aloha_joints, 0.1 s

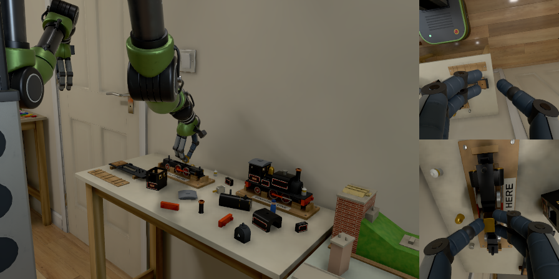R joints -38 22 59 -31 -43 -123, 571 125 85, 9 15 -98, -100 0 -9, 10, tips 0 -14 145, 12 13 146, -12 13 146. L joints 38 -12 143 -23 -97 -152, 293 440 322, 0 0 -100, 24 97 0, 20, tips 0 19 146, 12 -18 147, -12 -18 147. Torso joints 764. Base. Camera -269 -682 452, 74 62 -25, 65 -76 4
[0.660, -0.201, 2.487, -0.410, -1.695, -2.648, 0.16, 0.000, 0.019, 0.146, 0.012, -0.018, 0.147, -0.012, -0.018, 0.147, -0.662, 0.378, 1.031, -0.533, -0.745, -2.155, 0.08, 0.000, -0.014, 0.145, 0.012, 0.013, 0.146, -0.012, 0.013, 0.146, 0.764, 0.000, 0.000, 0.000]

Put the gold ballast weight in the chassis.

[0.660, -0.201, 2.487, -0.410, -1.695, -2.648, 0.16, 0.000, 0.019, 0.146, 0.012, -0.018, 0.147, -0.012, -0.018, 0.147, -0.669, 0.364, 1.039, -0.574, -0.716, -2.138, 0.00, 0.000, -0.003, 0.141, 0.012, 0.003, 0.142, -0.012, 0.004, 0.143, 0.764, 0.000, 0.000, 0.000]
